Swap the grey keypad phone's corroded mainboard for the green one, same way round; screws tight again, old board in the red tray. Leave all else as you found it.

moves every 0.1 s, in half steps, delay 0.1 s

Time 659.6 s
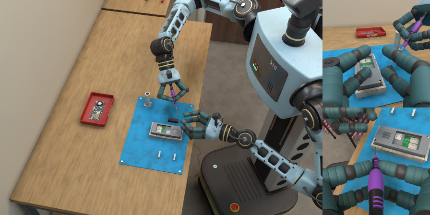C552 R510767463523566429403513481003t518490607i519509608m481505609r481495609e533719569 L520763439405508531531501595014t519515631i519485631m481485631r481515631e637765382

Ri507485485 L506498497469478511500
Ri507485485 L502498500451492512500
Ri507485485 L502498502441500513500
Ri507485485 L502498502427504515500e471500462
Ri507485485 L502500504417504515500
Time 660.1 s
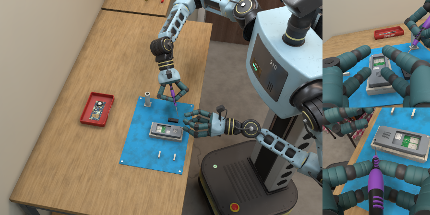C552 R510767463523566429403513481003t518490607i519509608m481505609r481495609e533719569 L521763438402507517518528594014t519515631i519485631m481485631r481515631e639767387

Ri507485485 L502500504403506519500
Ri507485485 L502500504391506520500e455496450
Ri507485485 L502500504378506523500
Ri507485486 L502500504368506524500
Ri507485486 L502500504358508527500
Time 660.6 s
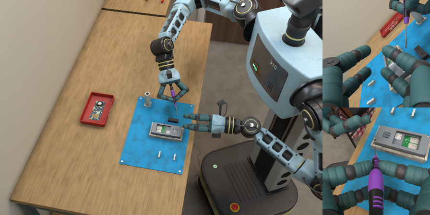C552 R510767463523566429403513481003t518490607i519509608m481505609r481495609e533719569 L521763439401506516513585550014t519515631i519485631m481485631r481515631e631766378

Ri507485485 L502502504354508527500e450488456
Ri507485485 L502502504354508527500
Ri507485485 L500500504356508527500
Ri507485486 L501500506364508524500
Ri507485486 L503500506372508523500
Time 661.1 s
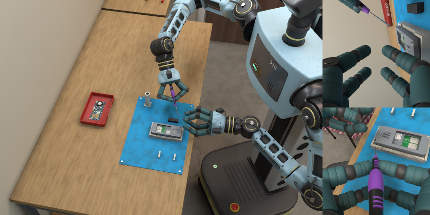C552 R510767463523566429403513481003t518490607i519509608m481505609r481495609e533719569 L521763440401504516496589454014t519515631i519485631m481485631r481515631e622764371

Ri507485486 L502500504384506522500e464488477
Ri507485485 L502500504395506519500
Ri507485485 L502500502411504516500
Ri507485486 L502500502423504515500
Ri507485486 L502500502433504512500
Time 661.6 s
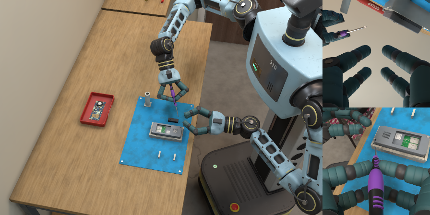C552 R510767463523566429403513481003t518490607i519509608m481505609r481495609e533719569 L521763441401503517485532406014t519515631i519485631m481485631r481515631e616762367

Ri507485486 L500500502443504511500
Ri507485486 L498504502461502508500
Ri507485486 L496510500
Ri507485486 L494516503
Ri507485486 L492522503
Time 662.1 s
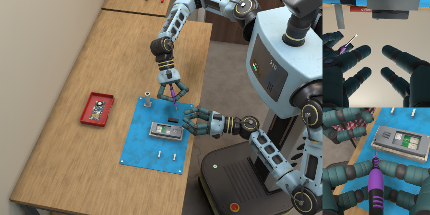C552 R510767463523566429403513481003t518490607i519509608m481505609r481495609e533719569 L520764442402503518482500402014t519515631i519485631m481485631r481515631e614762367

Ri507485486 L490526503
Ri507485486 L490526501
Ri507485486 L490524501
Ri507485486 L492518501
Ri507485486 L496512500
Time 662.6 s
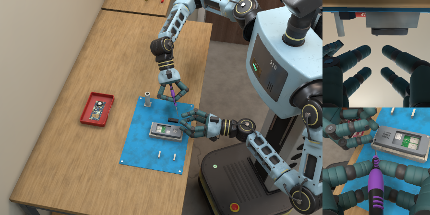C552 R510767463523566429403513481003t518490607i519509608m481505609r481495609e533719569 L518769442402503518482500402014t519515631i519485631m481485631r481515631e613763368

Rt500510492i507485486
Ri507485486
Ri507485486
Ri507485486
Ri507485486
Ri507485486
Ri507485486
Ri507485486 L504500498
Ri507485486 L504500496
Ri507485486
